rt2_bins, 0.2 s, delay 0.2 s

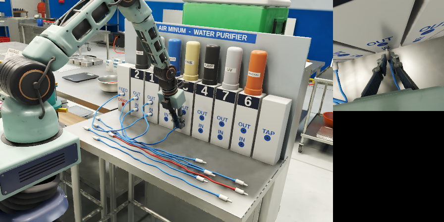R 655 -48 62, 42 0 -91, -1 -100 0, 13. Base. Camera -316 -682 563, 76 55 -36, 60 -80 5

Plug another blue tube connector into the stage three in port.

0 131 128 129 128 126 128 255 128 128 128
